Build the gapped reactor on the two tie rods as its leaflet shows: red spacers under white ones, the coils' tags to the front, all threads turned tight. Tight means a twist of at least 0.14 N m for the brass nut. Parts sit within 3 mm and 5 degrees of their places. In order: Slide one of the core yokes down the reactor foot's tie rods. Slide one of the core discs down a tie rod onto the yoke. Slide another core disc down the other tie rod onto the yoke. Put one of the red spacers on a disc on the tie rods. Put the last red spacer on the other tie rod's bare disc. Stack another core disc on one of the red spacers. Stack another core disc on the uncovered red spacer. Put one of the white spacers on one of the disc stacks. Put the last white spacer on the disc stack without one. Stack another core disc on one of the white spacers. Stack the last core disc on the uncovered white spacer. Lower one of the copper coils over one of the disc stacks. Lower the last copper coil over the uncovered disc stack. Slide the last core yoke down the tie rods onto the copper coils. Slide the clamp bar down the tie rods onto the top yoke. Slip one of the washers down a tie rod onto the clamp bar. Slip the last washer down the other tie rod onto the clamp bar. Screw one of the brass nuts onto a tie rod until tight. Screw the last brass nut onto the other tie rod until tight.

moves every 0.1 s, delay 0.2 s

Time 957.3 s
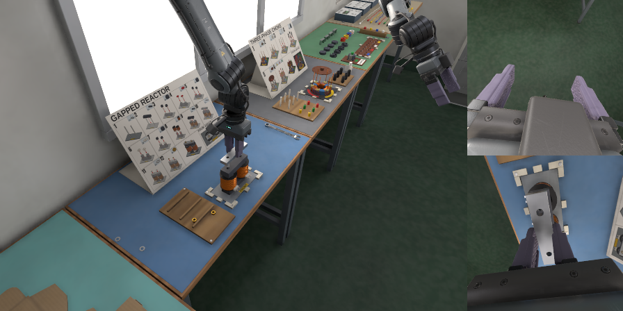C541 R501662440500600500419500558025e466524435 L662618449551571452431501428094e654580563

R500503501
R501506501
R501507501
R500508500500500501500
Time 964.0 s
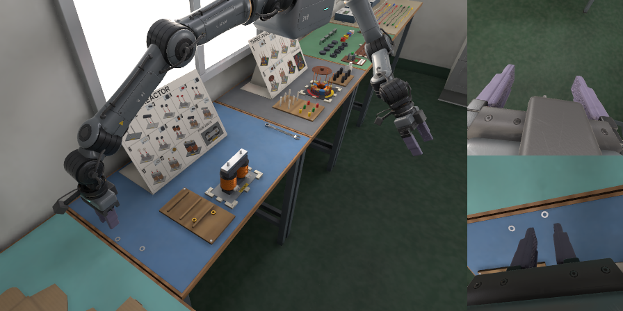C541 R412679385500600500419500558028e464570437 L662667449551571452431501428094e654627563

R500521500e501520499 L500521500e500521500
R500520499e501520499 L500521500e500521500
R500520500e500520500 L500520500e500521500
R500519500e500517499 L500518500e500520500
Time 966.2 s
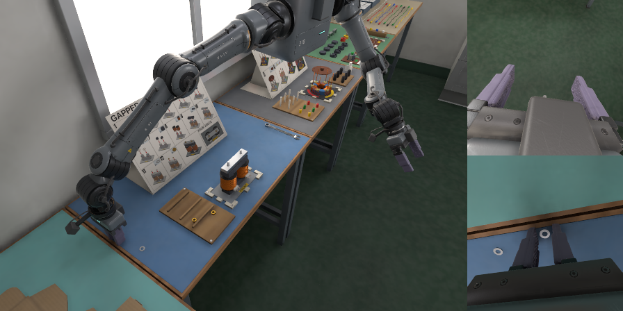C541 R412699385500600500419500558024e464591437 L662685449551571452431501428094e654648563

hold
hold
hold
hold
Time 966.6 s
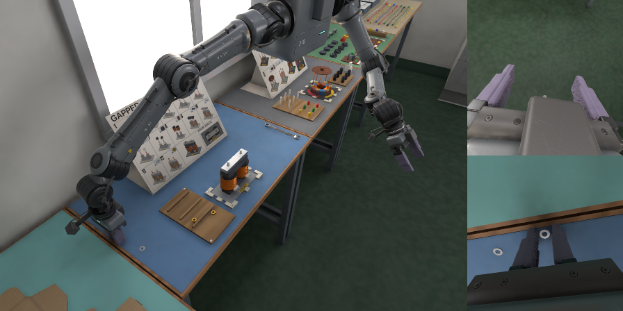C541 R412699385500600500419500558024e464591437 L662685449551571452431501428094e654648563

hold
R500500500500500500497
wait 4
R500500500500500501497
hold
R500500500500500500497
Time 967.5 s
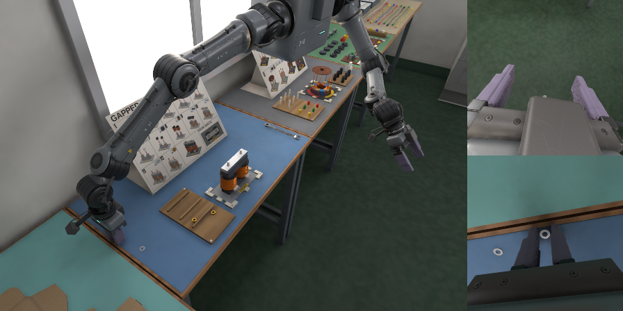C541 R412699385500600500419500558021e464591437 L662685449551571452431501428094e654648563

hold
R500500500500500500497
R500500500
hold
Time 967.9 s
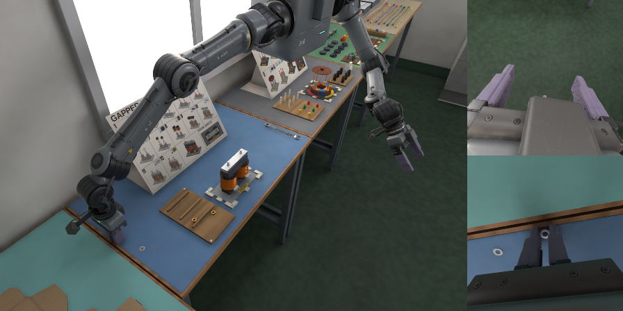C541 R412699385500600500419500558015e464591437 L662685449551571452431501428094e654648563

hold
hold
R500490500
R502480501500499500500
R511475506500496500500
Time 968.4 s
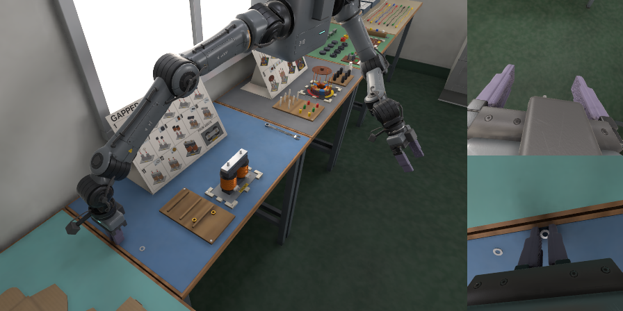C541 R412698385500600500419500558015e464591437 L662685449551571452431501428094e654648563

R523476513500494499500
R535479520500491499500
R542482526500489500500
R545484527500488500500
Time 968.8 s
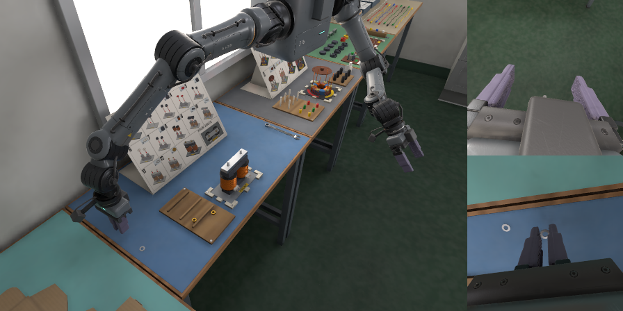C541 R419688388500600500415500552015e469576431 L662685449551571452431500428094e654648563

R545485527501488499500
R545485527501488499500
R545484527501487500500e537471494
R545484527501487500500e538474495
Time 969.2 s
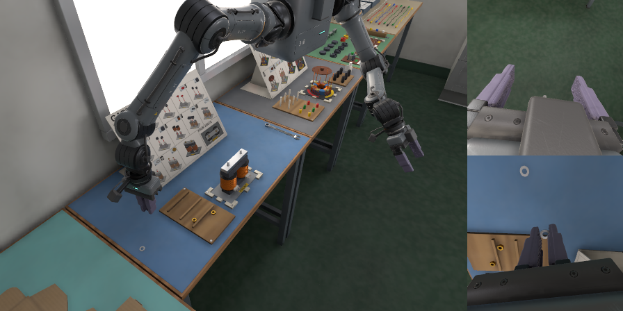C541 R439680400500600499407500536015e484556425 L662685449551571452431501427094e654648563

R545485526501488499500e536475499
R545485527501488499500e535476502
R545485527501487500500e535477504
R545485526500487500500e528473510
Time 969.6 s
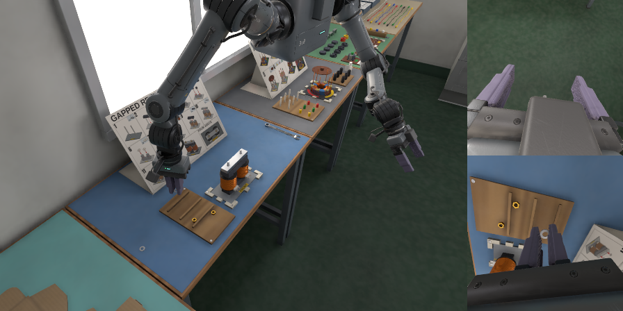C541 R459673412500600499402500518015e500543423 L662685449551571452431501427094e654648563

R544485526500488499500e514468519
R543485525501489499500e503465525
R540485524501489500500e491465531
R536487522500490500500e475468535
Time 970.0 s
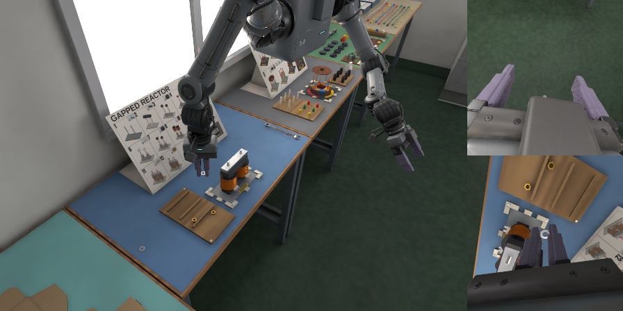C541 R479666424500600499400500499015e512531428 L662685449551571452431501427094e654648563

R531490519500492500500e467477534
R521497512501494500500e473490520
R510504506e482502504
R504505502e491504498
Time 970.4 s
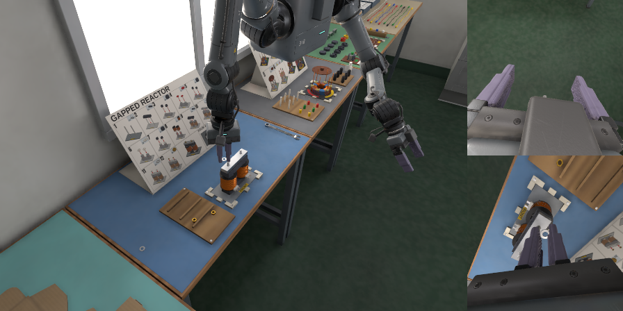C541 R493661432500600499401500486015e504517443 L662685449551571452431500428094e654648563

hold
R500501500
hold
hold
R500502499e496502500
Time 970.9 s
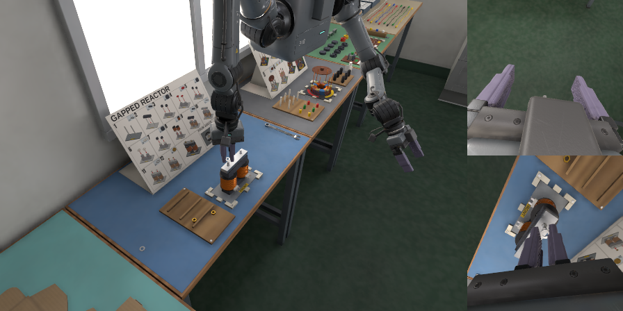C541 R496663433500600500401500484015e499518444 L662685449551571452431501428094e654648563

R501504499e491504500
R501504499e488505500
R500504499e488505500
R500505499e489506500
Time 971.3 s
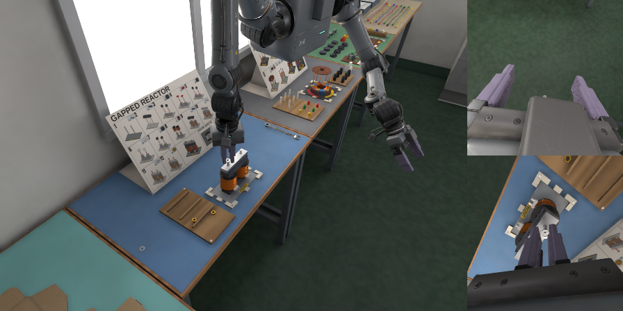C541 R496664433500600500401500484015e497519444 L662685449551571452431501428094e654648563

R500505500e489506501
R500505500e488506501
R500505501e489506500
R500505501e492505499
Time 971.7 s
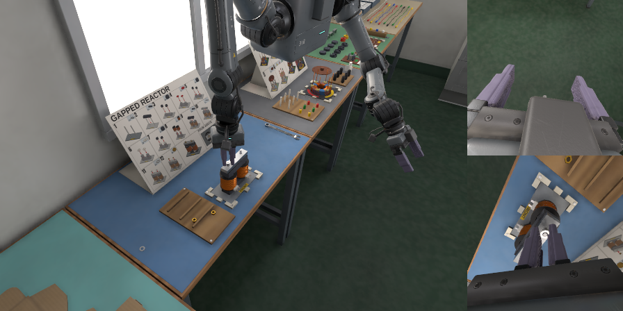C541 R496666433500600500401500484015e492521444 L662685449551571452431500428094e654648563

R500505501
hold
hold
R500501500500500500511
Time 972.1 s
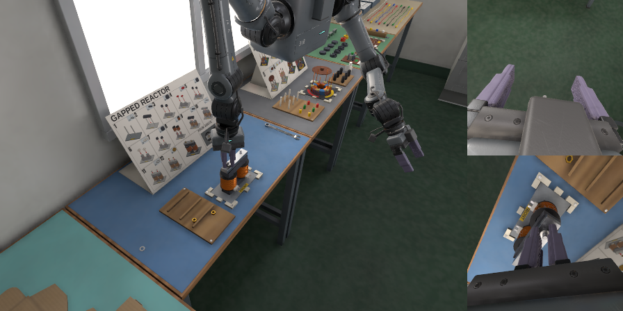C541 R496668433500600500401500484015e488523444 L662685449551571452431500428094e654648563

hold
hold
hold
hold
hold
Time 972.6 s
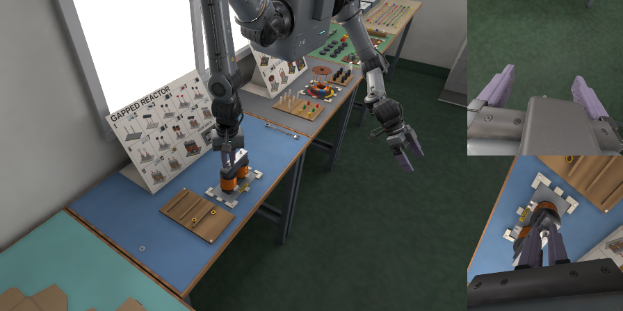C541 R496668433500600500401500484017e488524443 L662685449551571452431501428094e654648563

R500500500
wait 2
R500491500
R498481499e499484518
R492479493e488486526
R485484487e481493524
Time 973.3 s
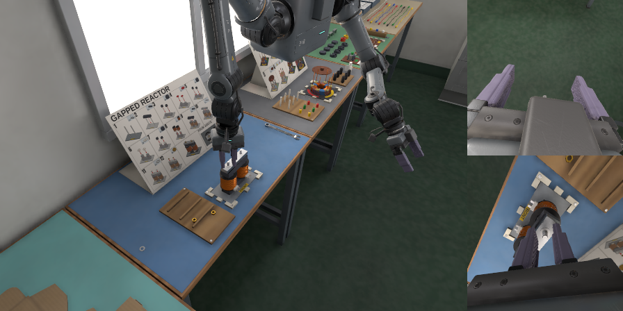C541 R496667433500600500401500484026e489522444 L662685449551571452431501428094e654648563

R476497478e482505508
R468510470
R464517468
R462518467
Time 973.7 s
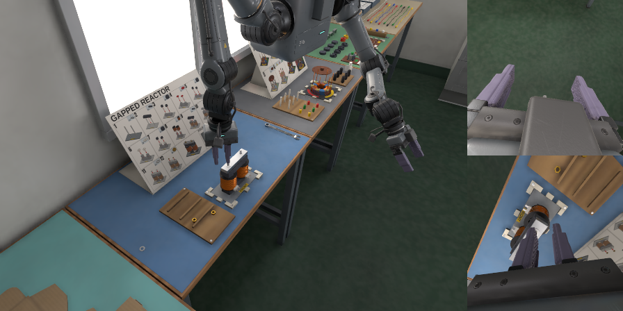C541 R490661427500600500401500484026e482520453 L662685449551571452431500428094e654648563

R462519466
R462519466
R463518466
R463519466
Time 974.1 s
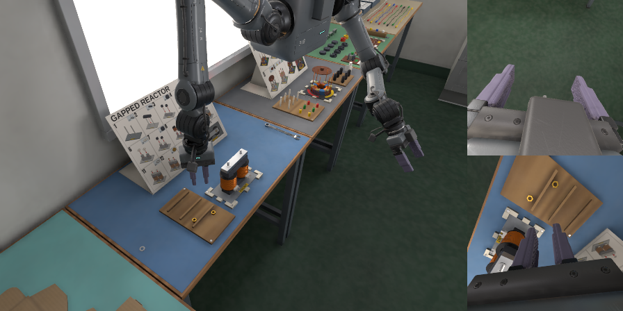C541 R473669412500600500401500484026e477530446 L662685449551571452431500428094e654648563

R463519466
R463519466
R463518466
R463518466500500500503
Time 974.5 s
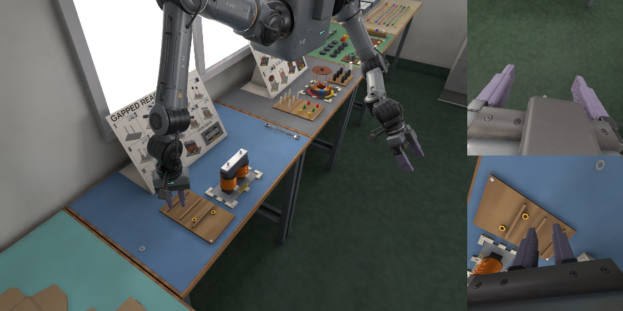C541 R456677397500600500401501484026e472544439 L662685449551571452431500428094e654648563

R464518467
R467519470499499501500
R478523479
R489526488
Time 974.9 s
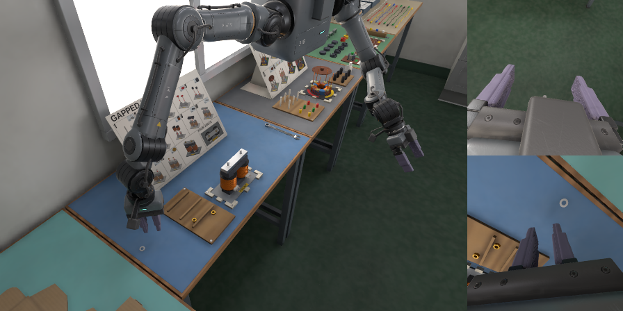C541 R439685382501600501401501484026e469563433 L662685449551571452431500428094e654648563

R496522495
R498515499
R499507499
R500502499
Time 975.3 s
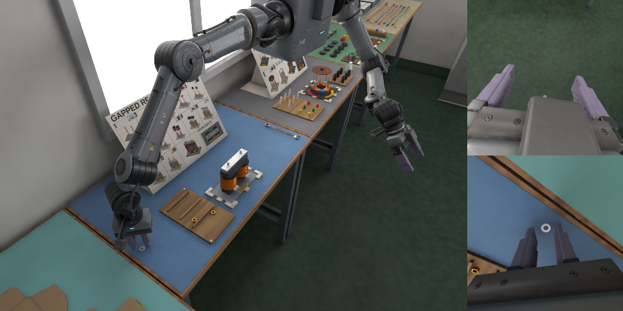C541 R433695376500600500401501483029e468580432 L662685449551571452431501428094e654648563

R501500499500501500500
R501500500
R500501500500500500497
R500501500500500500496
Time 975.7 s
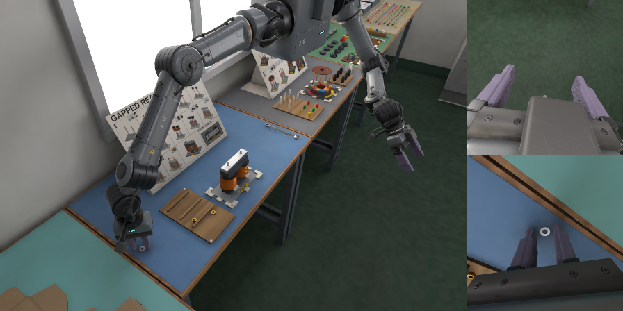C541 R432697376500600500401500483029e467583433 L662685449551571452431501428094e654648563

R500502500
R500502499
R500502500
R500502500
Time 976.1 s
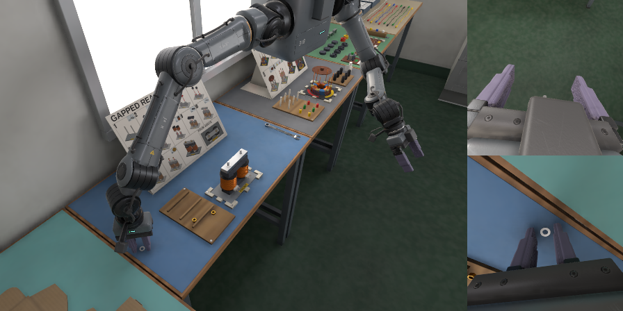C541 R432698376500600500401500484029e467583433 L662685449551571452431501428094e654648563

R500503500
R501503500
R500503501
R500500500
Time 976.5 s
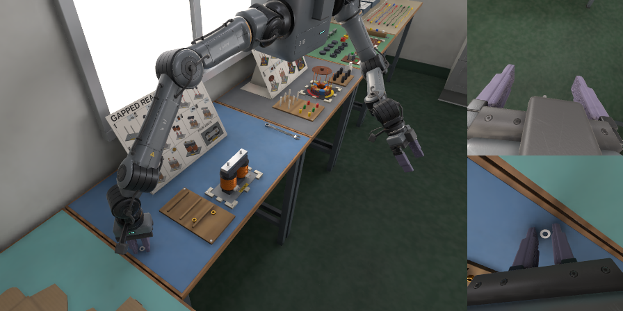C541 R432699376500600500401500484025e467585433 L662685449551571452431501428094e654648563

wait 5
R500500500500500500497
hold
hold
hold
hold
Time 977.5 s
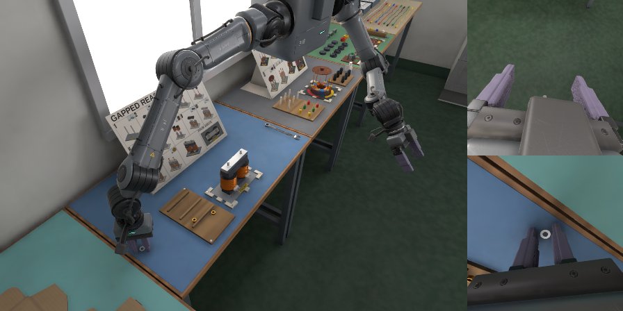C541 R432699376500600500401500484025e467585433 L662685449551571452431501428094e654648563

R500500501500500500497
hold
R500500500500500500497
hold
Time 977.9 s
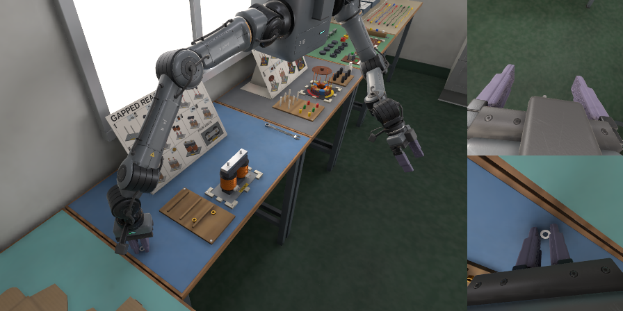C541 R432699376500600500401500484019e467585433 L662685449551571452431501428094e654648563

R501500500500500500497
hold
hold
R499500500500500500496
